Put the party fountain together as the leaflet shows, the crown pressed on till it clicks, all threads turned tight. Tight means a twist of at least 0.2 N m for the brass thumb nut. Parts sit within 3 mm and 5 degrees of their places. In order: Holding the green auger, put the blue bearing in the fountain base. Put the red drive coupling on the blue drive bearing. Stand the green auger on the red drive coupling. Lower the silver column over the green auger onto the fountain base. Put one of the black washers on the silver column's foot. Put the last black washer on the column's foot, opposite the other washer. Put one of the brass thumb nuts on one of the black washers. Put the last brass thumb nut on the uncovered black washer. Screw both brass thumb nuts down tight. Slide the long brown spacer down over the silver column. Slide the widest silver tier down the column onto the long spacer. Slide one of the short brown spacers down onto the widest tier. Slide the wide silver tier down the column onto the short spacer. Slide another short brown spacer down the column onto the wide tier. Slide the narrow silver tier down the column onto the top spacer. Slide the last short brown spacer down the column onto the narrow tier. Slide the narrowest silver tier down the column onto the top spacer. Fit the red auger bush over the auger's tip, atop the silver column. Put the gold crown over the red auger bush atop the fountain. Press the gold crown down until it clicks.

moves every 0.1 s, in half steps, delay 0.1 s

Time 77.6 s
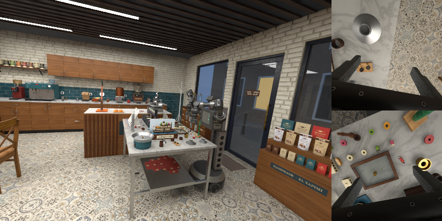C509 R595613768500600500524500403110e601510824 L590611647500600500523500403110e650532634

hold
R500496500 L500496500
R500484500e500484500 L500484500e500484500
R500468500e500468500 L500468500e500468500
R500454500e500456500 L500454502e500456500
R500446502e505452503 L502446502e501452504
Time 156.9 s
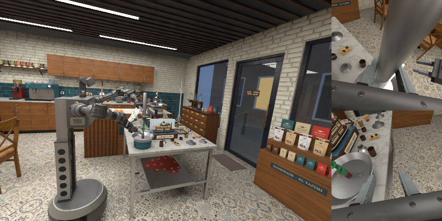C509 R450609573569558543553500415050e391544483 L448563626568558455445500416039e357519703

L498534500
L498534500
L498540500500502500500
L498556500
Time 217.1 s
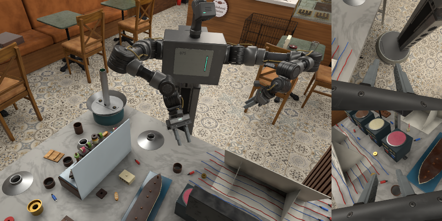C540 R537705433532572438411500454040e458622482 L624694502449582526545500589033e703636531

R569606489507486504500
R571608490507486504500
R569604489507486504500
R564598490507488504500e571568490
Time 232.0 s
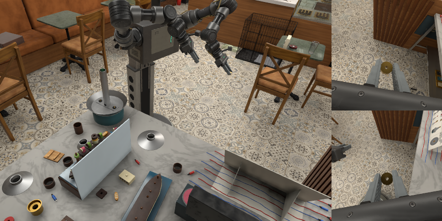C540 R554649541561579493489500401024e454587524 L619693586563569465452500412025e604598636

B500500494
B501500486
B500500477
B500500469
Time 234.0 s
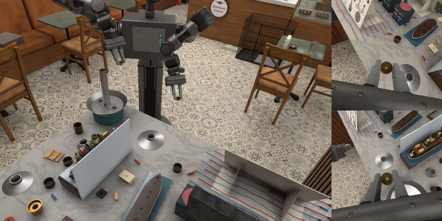C540 R447650524537579451420500440024e369587584 L525693507517570430403500477025e555598556

B500500419
B500500422
B500500426
B500500430
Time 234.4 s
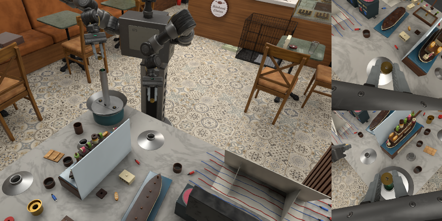C540 R417650536524579444408500461024e356587613 L489693501500570428400500500025e529598541

B500500435
B500500441
R503498499 B500500447
B500500455
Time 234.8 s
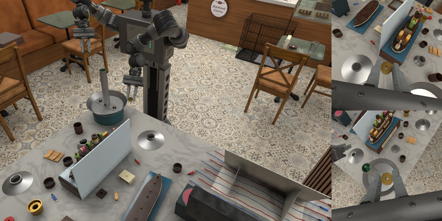C540 R396650550513579440402500478024e350587638 L460693503487570430402500518025e507598534

L503500499 B500500461
R503500499 B500500468
R503500499 L503500499 B500500475
R503500499 B500500484
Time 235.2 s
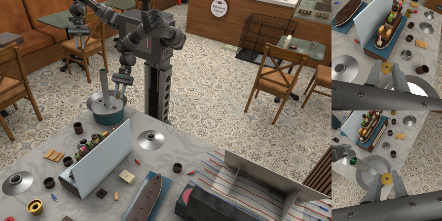C540 R386650560507579439401500489024e349587654 L444693506479570431404500529025e492598532

R504500497 L504500500 B500500492
hold
hold
hold
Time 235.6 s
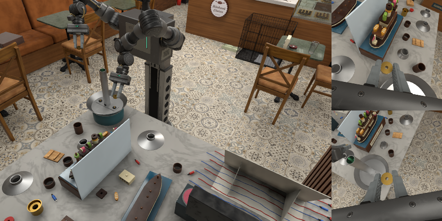C540 R384650562505579439400500491024e349587658 L441693507478570432405500531025e489598532

hold
hold
L497508510500512500500
L493520517500526500500
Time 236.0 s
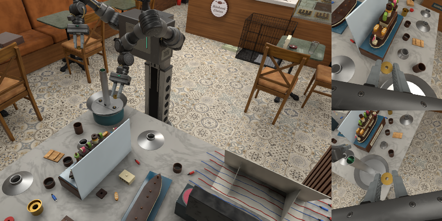C540 R384650562505579439400500491024e349587657 L441693507477570432405500531025e489598532

L490534528500542500500e545552449
L486542536500552500500e570572431
L486548540500558500500e590582427
L485548542502560501500e610592431
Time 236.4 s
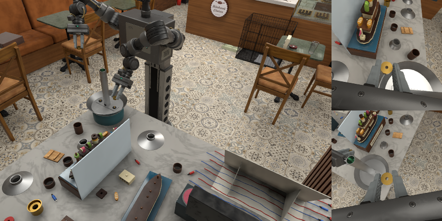C540 R384650562505579439400500491024e349587657 L439700513459570442419501558025e497606523

L483548545502562501500e626610437
L484546544501562503500e632618450
L485546542501562503500
L485544542501562503500
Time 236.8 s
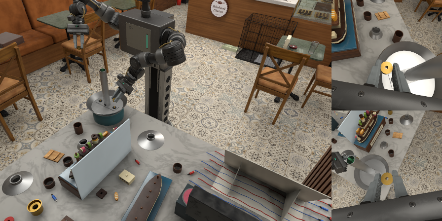C540 R384650562505579439400500491024e349587657 L436710521439570464450500586025e519626511

L484544544501562503500
L485542542500560504500
L488534536499548502500
L491526525499534502500
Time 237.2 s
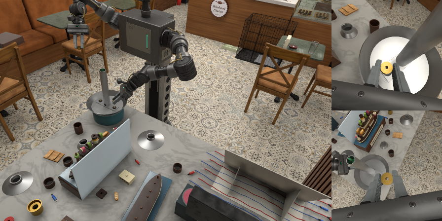C540 R384650562505579439400500491024e349587657 L433719530428569492489500599025e535644509

L495522513502518501500
L499526506e499514497
L499526502500502500500
L502524501
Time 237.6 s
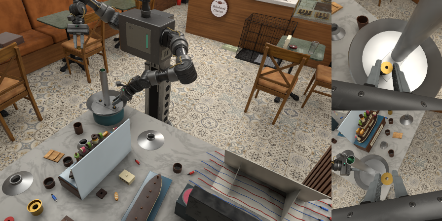C540 R384650562505579439400500491024e349587657 L432724532428569500500500600025e536649509

L500514500
L500504500
hold
hold
L498504499
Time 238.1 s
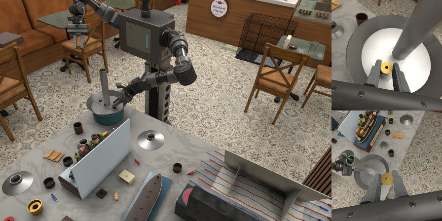C540 R384650562505579439400500491024e349587657 L432726532428569500500500600025e535651509

L498510499
L498512499
L500510500
hold
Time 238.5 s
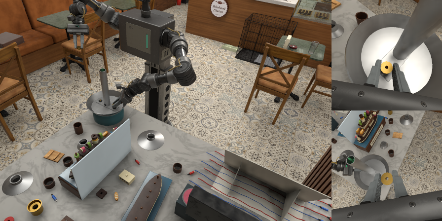C540 R384650562505579439400500491024e349587657 L432728532428569500500500600025e535652509

L500506500
hold
hold
R505514496500492500500
R511530492500480500500
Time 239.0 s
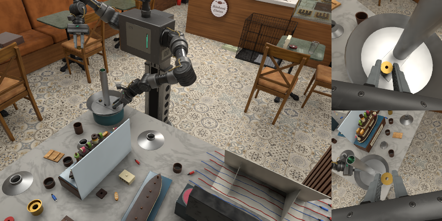C540 R384650562505579439400500491024e349587657 L432728532428569500500500600024e535653509

R518556487500466500500
R524574483500452500500
R530588482500444500500
R533590481500442500500e475566457
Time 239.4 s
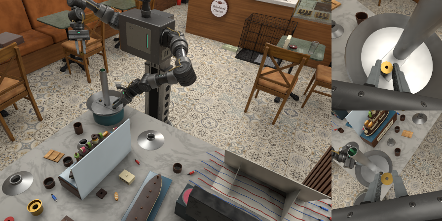C540 R388660560518579442405499470024e344595653 L432728532427569500500500600024e535653509

R533594481501442498500e483564450
R534592482500440500500e491562443
R533592481500440500500e498560436
R533594481500440500500e508556429
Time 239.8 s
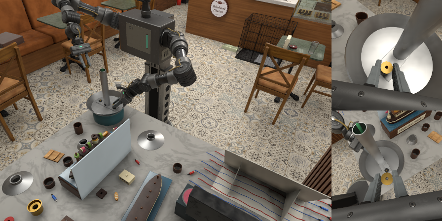C540 R395679556540580455425500434024e340608643 L432728532427569500500500600024e535653509

R533594481500442500500e520552423
R532594483500442500500
R530592482500442500500
R530592482499440502500
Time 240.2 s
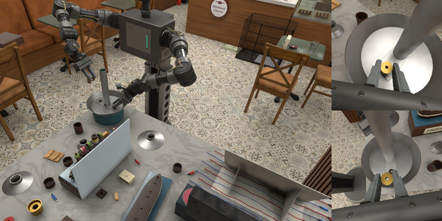C540 R401698552555580475459500409024e344619627 L432728532427569500500501600024e535653509

R529588484499444502500
R526580484497448501500
R520562488498460499500
R513542493500474500500
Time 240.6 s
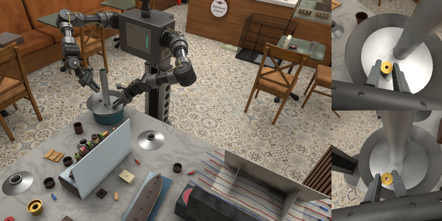C540 R407716549560580498498500400024e355629610 L432728532427569500500501600024e535653509

R505530496
R501526498
R500526500
R500524500
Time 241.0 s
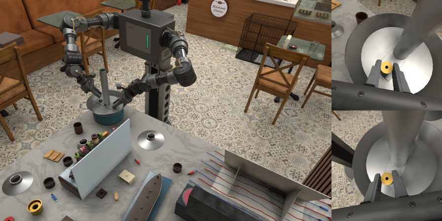C540 R409723548560580505509500400024e361634604 L432728532427569500500501600024e535653509

R500516500
hold
hold
hold
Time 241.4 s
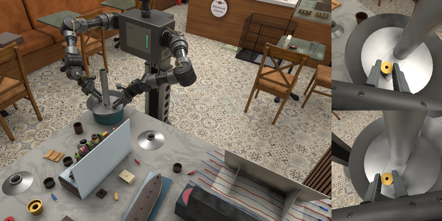C540 R409727548560580505509500400024e361636604 L432728532427569500500501600024e535653509

hold
R499504497
R501508494
R500512496
R499512497
hold
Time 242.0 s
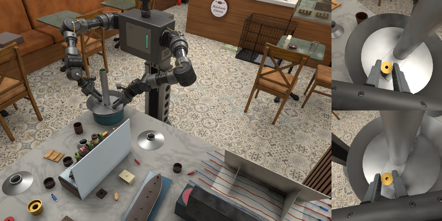C540 R409728547560580505509500400024e361637603 L432728532427569500500501600024e535653509

hold
hold
L500506500501500498510
L500506500501500498509
hold
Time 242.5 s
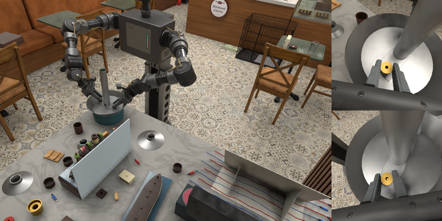C540 R410729547560580505509500400024e361638603 L431728532428569500500501600024e535653509

hold
hold
hold
L500498500500494500500
L498498499501484498500
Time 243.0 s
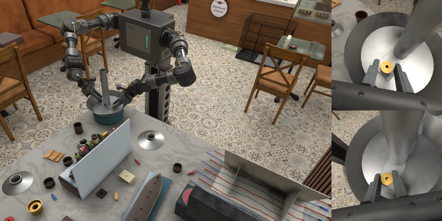C540 R410729547560580505509500400024e361638603 L432729532428569500500500600033e535653509

L498500499500468496500
L499502497502454492500
L499502497502446492500e413470497
L499500497502442492500
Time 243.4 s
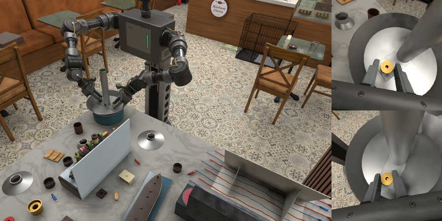C540 R410729547560580505509500400024e361638603 L432729531433572484476499597033e529652509

L499500497502442492500e361458515
L500500496502446492500e354468525
L500500496504446493500
L501500494504444493500
